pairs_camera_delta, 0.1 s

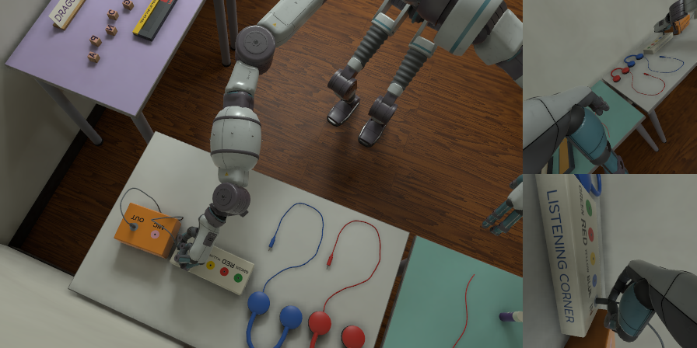R -251 230 1265, -80 22 56, -5 90 -42, 0, tips 23 48 131, 28 68 134, 9 55 79. L 649 83 1143, 0 33 94, 61 -75 26, 119, tips 21 13 152, 30 -130 154, 6 -130 154. Base. Camera 2106, 0 -33 -94

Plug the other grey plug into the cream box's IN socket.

R: position x=-1 y=+0 z=-1 rotation rx=+0.5 ry=-0.5 rz=+0.2 thumb thumb_x=+5 thumb_y=+18 thumb_z=-9 index index_x=+4 index_y=-17 index_z=-10 middle middle_x=+0 middle_y=+0 middle_z=+0 | L: position x=+0 y=+0 z=+0 rotation rx=+0.1 ry=+0.0 rz=+0.0 | base forward=+0 left=+0 turn_left=+0.0
